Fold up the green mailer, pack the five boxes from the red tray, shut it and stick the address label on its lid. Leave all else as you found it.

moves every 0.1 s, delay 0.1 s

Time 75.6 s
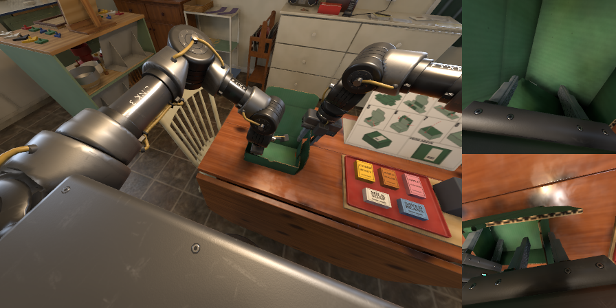C555 R575613345488599509597513478050e618529288 L532636360516585550474553419078e476542346 E520555

R534491488512476494500
R535500489511477494500e532494468
R536500489512476493500
R541500488516469489500
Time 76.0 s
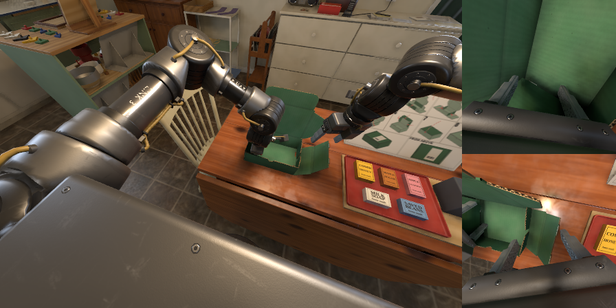C555 R589608339491597524599505516080e632526274 L532636360516585550474553419078e476542346 E520555

R545502487519463484500 L500513501
R540509489520463482500 L499513501
R529516491518468481500
R510522497515474483500e515521479
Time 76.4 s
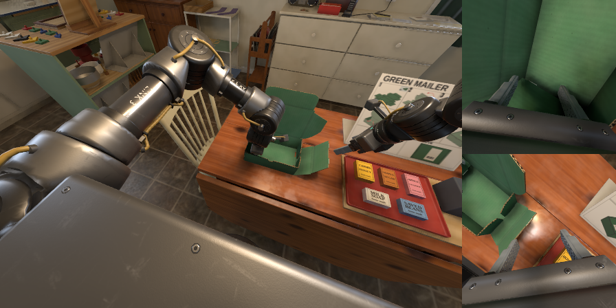C555 R605610334495589546577474559080e646532255 L532636361516585550474553419077e476542347 E520555

R492523504512480486500e505519497
R475517512507489492500e493510518
R463508516e482500534
R459496517500499498500e474488540
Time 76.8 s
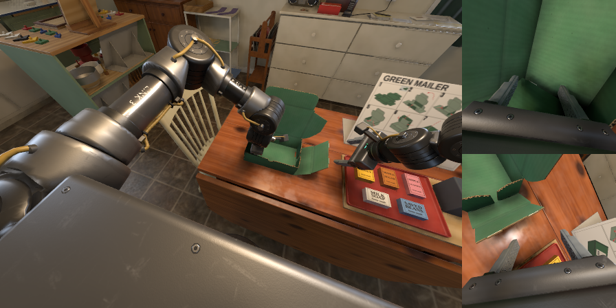C555 R600617336497582557555454569080e644536260 L532636361516585550474553419078e476542347 E520555

R460488516499499497500
R461485516499498496500
R462485516499498496500
R465488515499499496500
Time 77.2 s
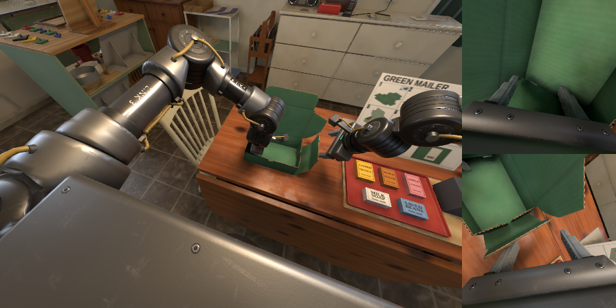C555 R583612341499582557551452571080e631528276 L532636360516585550474553419078e476542347 E520555

R469492513498501496500
R472499512498501496500e462487528
R474505511498501496500
R477510510499501497500
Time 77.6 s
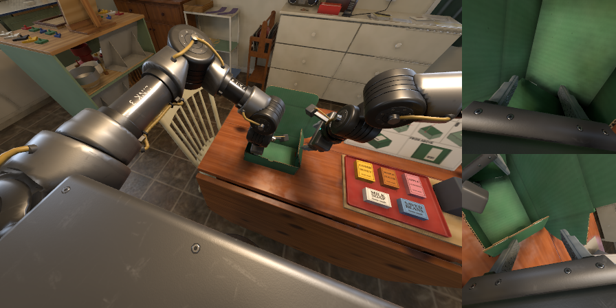C555 R570609346504583555548450572080e616523288 L532636360516585550474553419078e476542347 E520555

R481514509499501498500
R490516506499501499500
R499517502
R505517500
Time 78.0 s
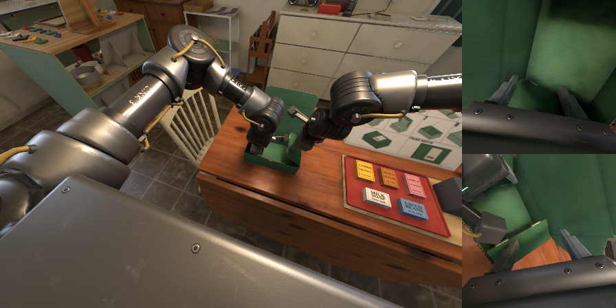C555 R564614349508584554548450572080e609527293 L532636360516585550474553419078e476542346 E520555

R507516499
R505516500
R504517500
R502518501499500499500
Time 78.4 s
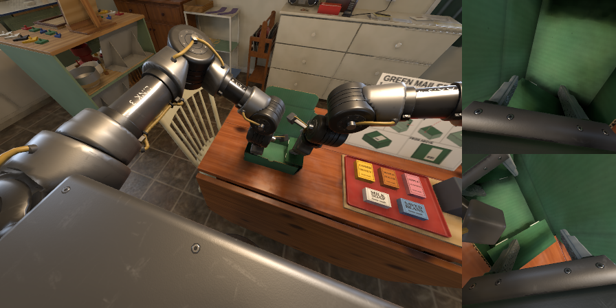C555 R566620348508584554548450572080e611531293 L532636360516585550474553419078e476542347 E520555

R501519501499500498500
R499518502499501497500e489508508
R498518502498501496500e484506510
R496517503498498494500
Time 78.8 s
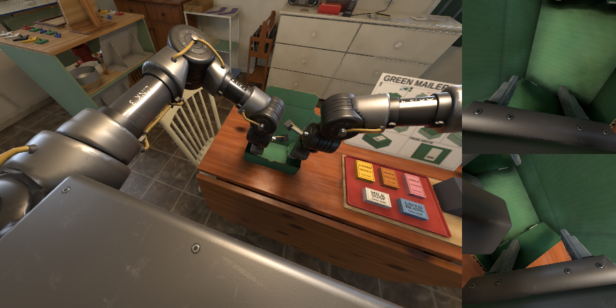C555 R566627348511584553547449572080e607535297 L532636360516585550474553419078e476542347 E520555

R495516504498495494500
R497511504499496496500
hold
hold
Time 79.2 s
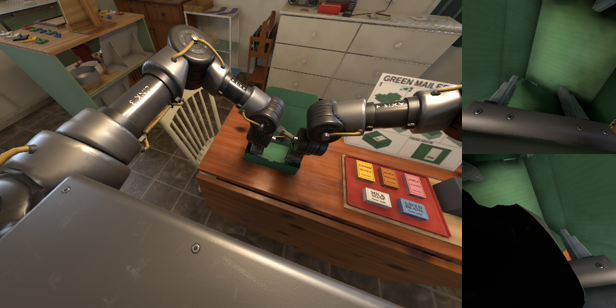C555 R564632348514584552540447575080e603538299 L532636360516585550474553419078e476542346 E520555

hold
R504504500498497496500 L499514501
R506508498497495491500 L499515501
R508507498497495490500
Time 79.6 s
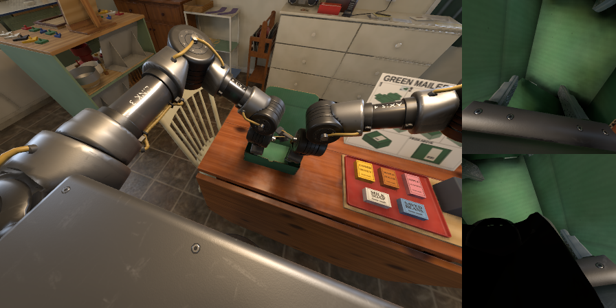C555 R565632348516584551536447577080e601538300 L532636360516585550474553419077e476542347 E520555

R510505498496495491500
R513503497496497493500 L500515501
R514500497497498494500
R514499497
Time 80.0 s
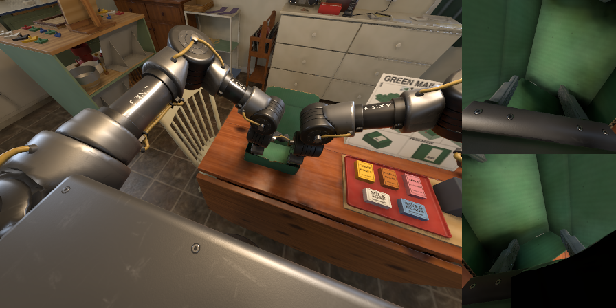C555 R567634347521584549527447580080e599538300 L532636360516585550474552419077e476542346 E520555

R513498497
R511498498
R508497499
R503496501499500497500
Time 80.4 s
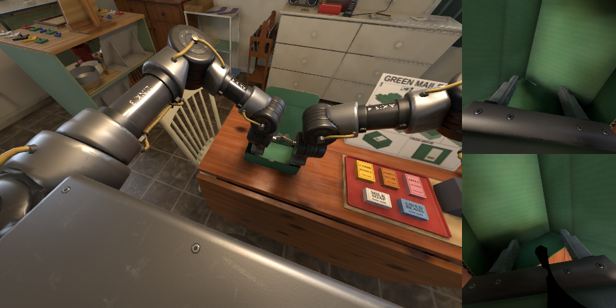C555 R569633346521584549527446580081e601537300 L533636360516585550474552419077e476542346 E520555

R498495503499501498500
R498492503499502499500
R500490502500503501500 L498515502
R503492501501506503500
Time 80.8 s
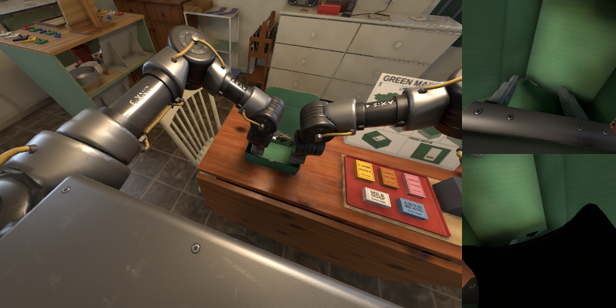C555 R568630347523584549529446579080e599535300 L532636360516585550474553419077e476542347 E520555

R507497500502509505500e505495497
R509502499502509505500
R509506499501507504500
R507511499500504502500
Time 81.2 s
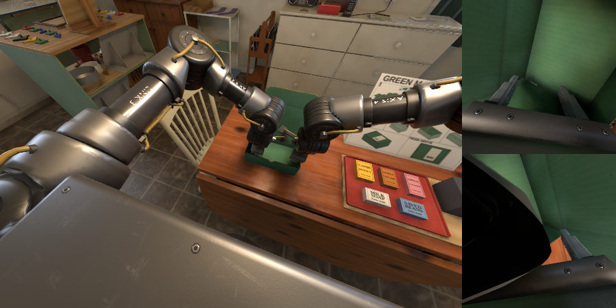C555 R570629346523584549542446573080e601534299 L533636360516585550474553419077e476542347 E520555

R506514500
R505516500
R505517500
R506519500
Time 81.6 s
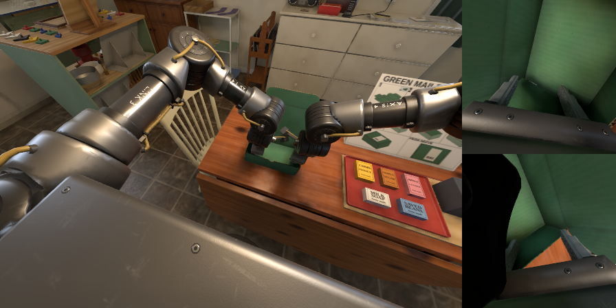C554 R570631346523583551544445571082e602537300 L533636361517585550475553419077e477543347 E520555

R506521500
R506521500
hold
L498515503
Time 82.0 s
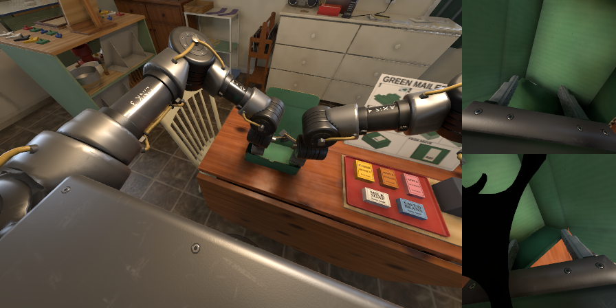C554 R571632347524581553542442569082e601538301 L533636361517584551475554419077e477543348 E520555

hold
hold
R506520500
R506521500
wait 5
R506523499
R506524500
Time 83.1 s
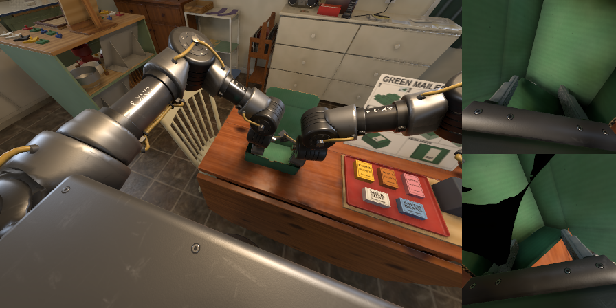C554 R571632347525580554542441569083e601539301 L533636361517584551475554419077e477543348 E520555

hold
R506524500
hold
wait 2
R503511499
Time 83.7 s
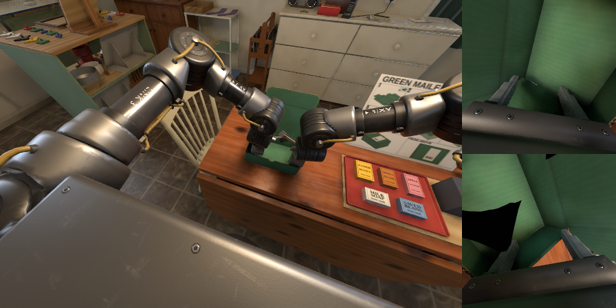C554 R571632347525580555541440568083e601539302 L533636361517584551475554419077e477543348 E520555

R500501500
R494500502492495502500
R488503505495490501500e503497498
R489504505497492501500
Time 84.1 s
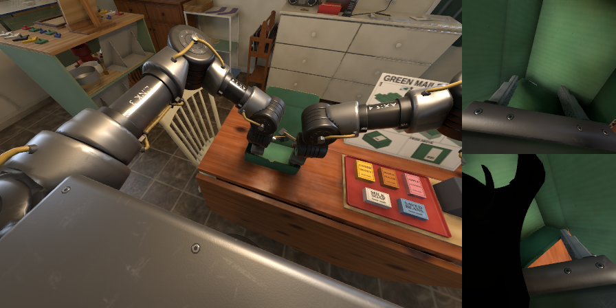C554 R568631346522583551539444573081e600537300 L532636360516585550475552419078e476542347 E520555

hold
hold
hold
hold
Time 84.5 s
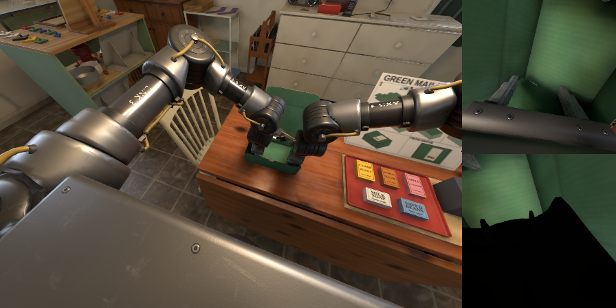C555 R566631347519584551536446576080e601536300 L532636360516585550475552419078e476542347 E520555

hold
R500503502
R501504503
hold
hold
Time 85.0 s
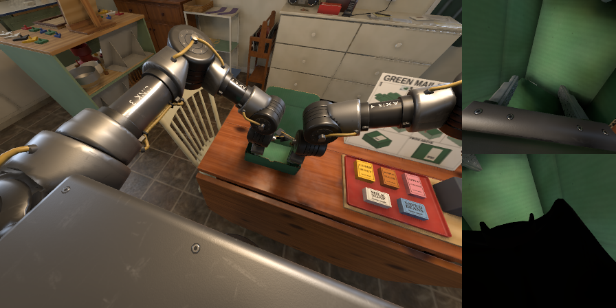C555 R566632347519584551536446576080e601537300 L532636360516585550475552419078e476542347 E520555

hold
R502498500499501499500
R505494498498502498500
R507493498498504498500
R509496498499505500500
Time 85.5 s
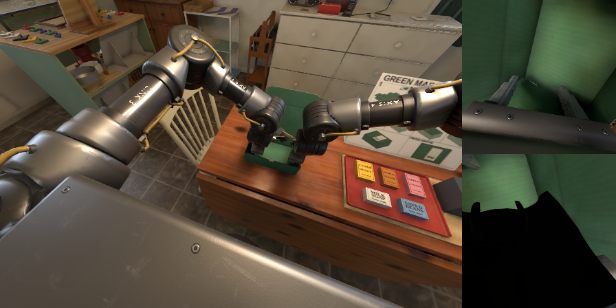C555 R568630346522584549537446576080e600534300 L532636360516585550475552419078e476542347 E520555

R510500499501505501500
R511504498501505502500
R508506499
R506508500
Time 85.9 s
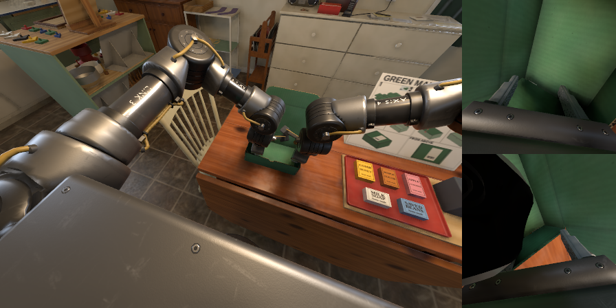C555 R571629345523584549544446572080e603534299 L533636360516585550475552419078e476542347 E520555

R505511500499500499500
R506514500
R506515500499500499500
R506517500
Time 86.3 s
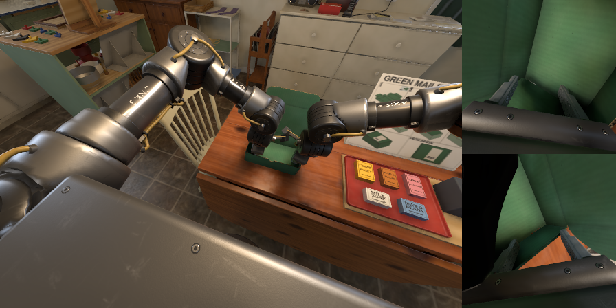C554 R571631345523584549545446572080e604537299 L533636360516585550475553419077e476542347 E520555

R506519500
R506520500
hold
R506519500
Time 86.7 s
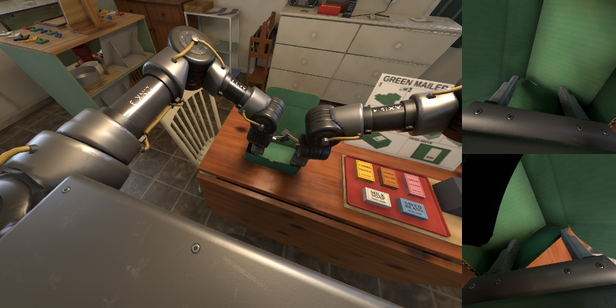C554 R571632346524582552543443570082e603538300 L533636361517585551475553419077e477543347 E520555

R505519500
hold
hold
hold
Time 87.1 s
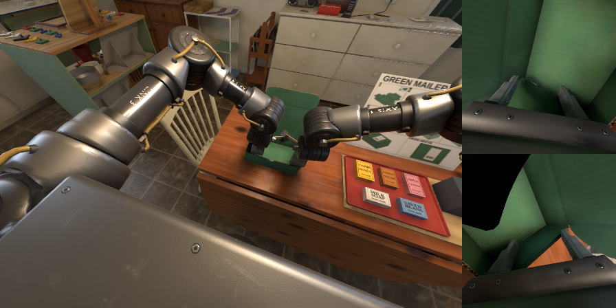C554 R571632346524581553543442569083e602539300 L533636361517584551475553419077e477543347 E520555

R502509502493501502503
R498501505493500502500e497491500
R492501508494495502500e498493500
R486504510496491502500e503501499
